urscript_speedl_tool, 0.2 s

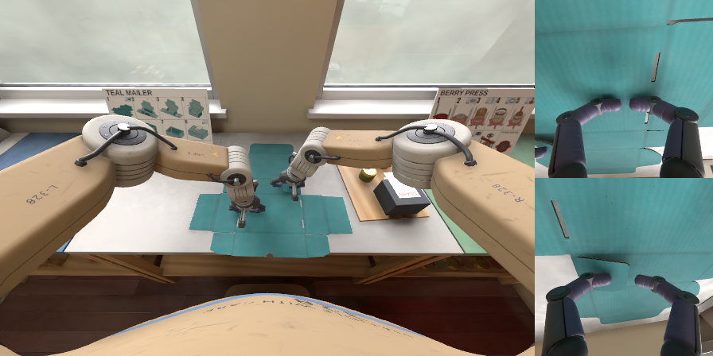R 68 583 416, -17 94 31, -99 -17 -2, 30, tips 0 -25 131, 0 22 130. L -69 607 317, 0 98 19, -100 0 3, 9, tips 0 15 124, 0 -11 124. Base. Head 0 52. Camera 1403, 0 79 62, 100 0 0

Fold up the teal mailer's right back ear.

speedl(in_tool([0.009, -0.080, -0.131, -0.09, 0.01, 0.01]), a=5) # right
rq_move(195) # right
set_thumb([0.000, 0.004, -0.005]) # right
set_index([0.000, 0.000, 0.000]) # right
speedl(in_tool([0.000, -0.003, 0.000, 0.00, 0.00, 0.00]), a=5) # left
rq_move(210) # left
set_thumb([0.000, 0.000, 0.000]) # left
set_index([0.000, 0.000, 0.000]) # left
set_base([0.000, 0.000, 0.00])
set_head([0.00, 0.00])
